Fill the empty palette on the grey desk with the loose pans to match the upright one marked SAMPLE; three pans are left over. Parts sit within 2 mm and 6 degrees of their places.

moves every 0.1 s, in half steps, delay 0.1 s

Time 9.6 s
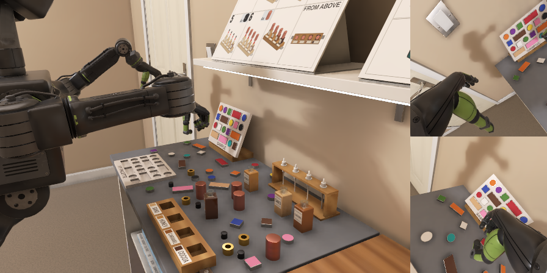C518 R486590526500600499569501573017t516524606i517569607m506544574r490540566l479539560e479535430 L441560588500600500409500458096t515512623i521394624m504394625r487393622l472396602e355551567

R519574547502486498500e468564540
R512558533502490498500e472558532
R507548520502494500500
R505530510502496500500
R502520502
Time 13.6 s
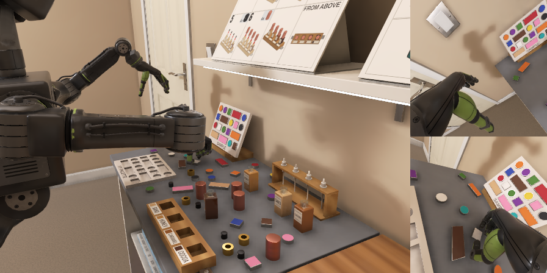C518 R485612513500600500547500588018t516524606i517570607m506544574r490541566l479539560e485552415 L441560588500600500409500458096t515512623i521394624m504394625r487393622l472396602e356552567

hold
Rt501505500i501494500
Rt501507501i500497500
Rt500503500i500497499m500500499r500500499l500500499
Rt500507500i500495500m500500501r500499500l501500500
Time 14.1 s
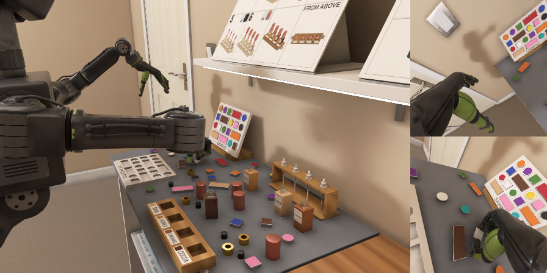C518 R485612513500600500547500589012t517528606i517567608m506544574r490541566l479539560e485553415 L441560587500600500409500458096t515512623i521394624m504394625r487393622l472396602e356552567

Rt500506500
Rt500499500i500499500
Rt501499498i501497498m500500498r500501498l500500499
Rt501502497i501495497m500500497r500500497l500500497
Ri501495497m500500497r500500497
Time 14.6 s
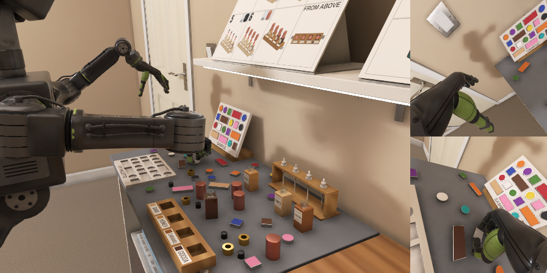C518 R485612513500600500547500588011t517529607i517566608m506544574r490540566l479539559e485553415 L441560588500600500409500458096t515512623i521394624m504394625r487393622l472396602e356552567

R500492498t500507498i501493498m500500497r500500497l501500497
R500484498m500500497r500500497
R500472498m500500497r500500497l501501498
R498468496m500500497r500500497l500500498
R498476496
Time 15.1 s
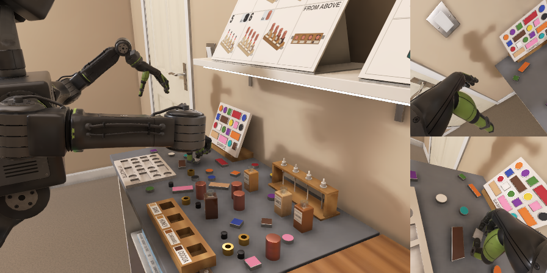C518 R485610513500600500547500589011t517528607i518565608m506544569r490540561l479539555e486551415 L441560587500600500409500458096t515512623i521394624m504394625r487393622l472396602e356552567

Rm500500497r500501497l500500498
hold
Rm500500497l500501498
R498496498500502500500
R490490499500506500500m500501498r499501499l500501499
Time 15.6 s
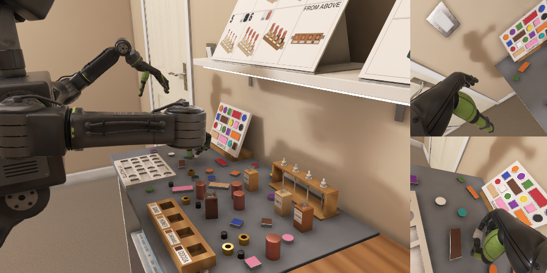C518 R485607513500600500547500588011t517528607i518565608m506544565r490541557l479540552e486550415 L441560588500600500409500458096t515512623i521394624m504394625r487393622l472396602e356552567

R476484499500512502500
R454486501500518506500
R432492500500524508500r500502499l500501499
R416496501501530510500e484512535
R410498501503532510500e480518539
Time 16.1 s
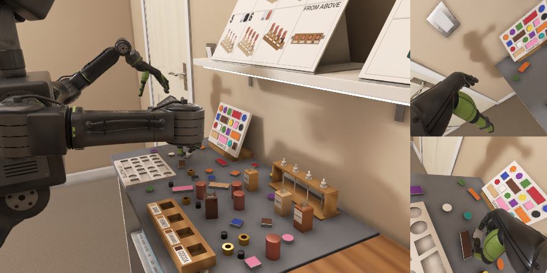C518 R476605513496600500558502582012t517528607i518565608m506545563r490542556l478541551e485549418 L441560587500600500409500458096t515512623i521394624m504394625r487393622l472396602e356552567

R408498499503534510500
R408498499503534510500
R408498499503532510500
R408498499503532510500
R412500499505532510500
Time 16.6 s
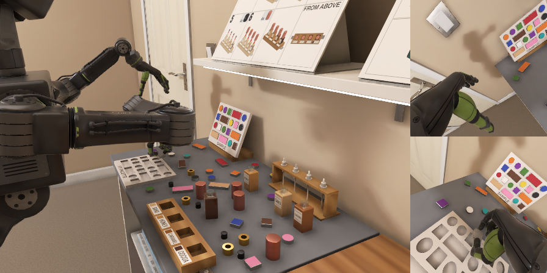C518 R454605514488599505578506563012t517528607i518565608m506545563r490543556l478542550e478553430 L441560588500600500409500458096t515512623i521394624m504394625r487393622l472396602e356551567

R420500500504528508500
R436504500502520506500e464524538
R452506499502512504500
R474510497500506502500
R490510497500502500500
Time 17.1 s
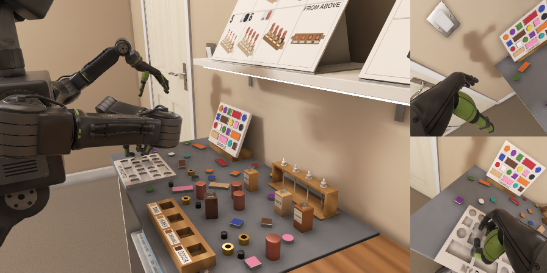C518 R432606514483598512590510542012t517528607i518565608m506545563r490543556l478542550e469558440 L441560588500600500409500458096t515512623i521394624m504394625r487393622l472396602e356552567

R498506498
R498502498
hold
hold
hold
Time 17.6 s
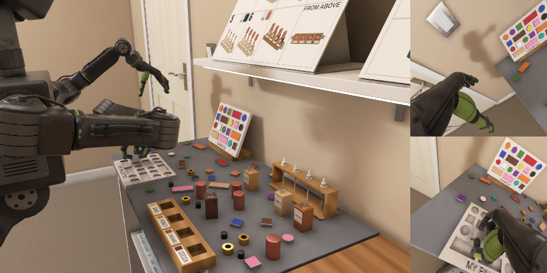C518 R431608514483598512590511541012t517528607i518565608m506545563r490543556l478542550e468559441 L441560588500600500409500458096t515512623i521394624m504394625r487393622l472396602e356552567

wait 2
R500500496
R500502494
R500506494
R502506496
R504504496
R506500496
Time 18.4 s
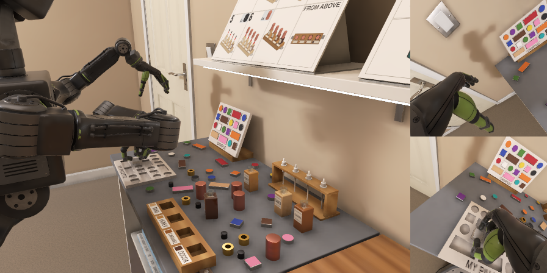C518 R431609514483598512590511541012t517528607i518565608m506545563r490543556l478542550e469560440 L441560588500600500409500458096t515512623i521394624m504394625r487393622l472396602e356552567

R504500496
R500500498498500498500
R496502500491502488500
R494502500487502483500
R496500500491500486500
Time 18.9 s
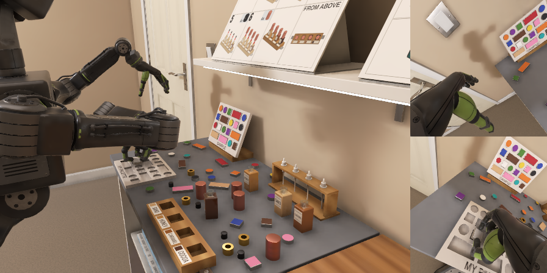C518 R432610514486599509591509541012t517528607i518564608m506545563r490543556l478542550e468559442 L441560587500600500409500458096t515512623i521394624m504394625r487393622l472396602e356552567

hold
R500496496
hold
hold
hold
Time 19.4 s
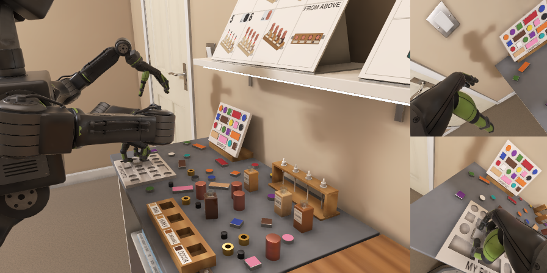C518 R431610514492600505591505540012t517528607i518564608m506545563r490543556l478542550e466558445 L441560587500600500409500458096t515512623i521394624m504394625r487393622l472396602e356552567

hold
R500494498
R500492498
R500490498
R498488498
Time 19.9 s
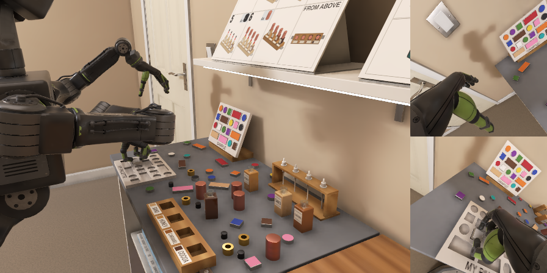C518 R432610514492600505591505540012t517528607i518564608m506545563r490543556l478542550e466557445 L441560587500600500409500458096t515512623i521394624m504394625r487393622l472396602e356552567

R498486498
R498488498
hold
hold
hold
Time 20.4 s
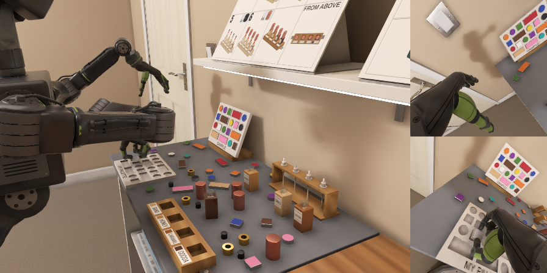C518 R431607514492600505591505540012t517528607i518564608m506545563r490543556l478542550e466556445 L441560588500600500409500458096t515512623i521394624m504394625r487393622l472396602e356552567

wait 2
R500498496509500510500
R500502496515500519500
R500504496511500515500
R500506498504498506500
R498506498
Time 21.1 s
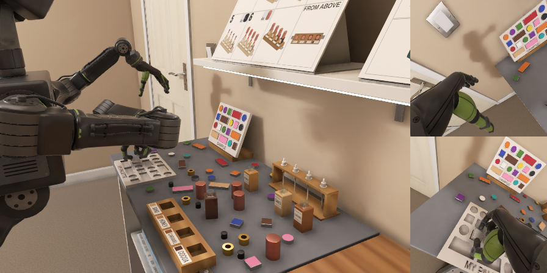C518 R431608514483598512591511541012t517528607i518564608m506545563r490543556l478542550e469559441 L441560587500600500409500458096t515512623i521394624m504394625r487393622l472396602e356552567

R500508498
R504504496
R506500496
R504498496
R500500498500500498500
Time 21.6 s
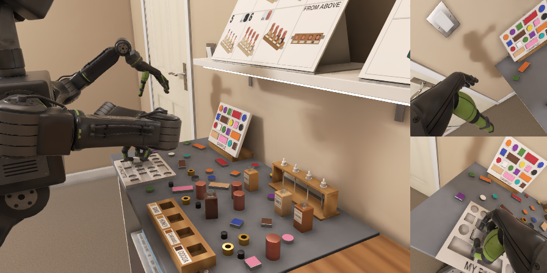C518 R432610514483598512590511542012t517528607i518564608m506545563r490543556l478542550e469560440 L441560588500600500409500458096t515512623i521394624m504394625r487393622l472396602e356552567

R498502498493502488500
R496502500489502481500
R498500500491500486500
R498498498
hold
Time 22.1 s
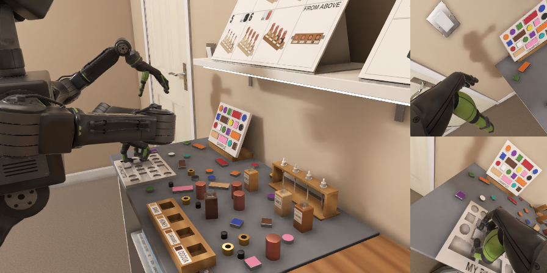C518 R432610514492599507591505541012t517528607i518564608m506545563r490543556l478542550e466558444 L441560588500600500409500458096t515512623i521394624m504394625r487393622l472396602e356552567

hold
hold
hold
hold
hold
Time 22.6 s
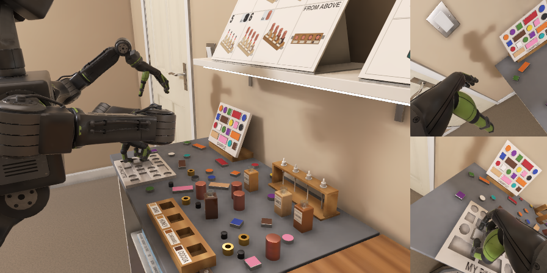C518 R432610514492599507591504541012t517528607i518564608m506545563r490543556l478542550e466558444 L441560588500600500409500458096t515512623i521394624m504394625r487393622l472396602e356552567

R500500498
hold
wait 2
Rt501504498i501497498
Rt501500500i500499500
Rt500498500i500502500
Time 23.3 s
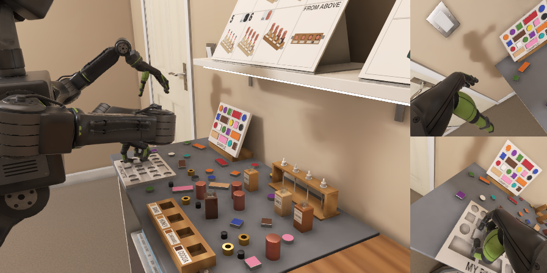C518 R432611514492599507591505541012t517528607i518564608m506545563r490543556l478542550e466558444 L441560588500600500409500458096t515512623i521394624m504394625r487393622l472396602e356552567

Rt499497500i499503500
Rt499498500m500500501
Rt500500499m500499505r500499502l500499501
R498494498m500500506r500498506l501498505
R498486498m500500506r500499504l501497505e496504502
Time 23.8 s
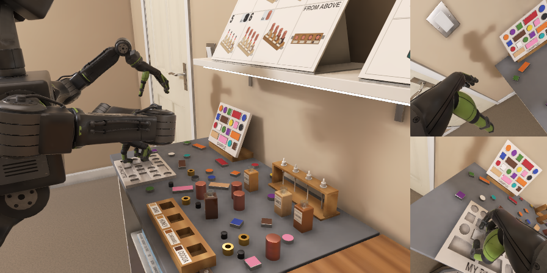C518 R432611514492599507591505541015t517525607i517567608m506544565r490543556l478542551e466558444 L441560588500600500409500458096t515512623i521394624m504394625r487393622l472396602e356552567

R504474492502502500500t500498500i500503500m500500506r500497504l501499506
R515464479502506500500m500499505r500498504
R532456460504512500500
R551454439506518502500l500500502e546468455
R564456426506520502500r500501502e557458439
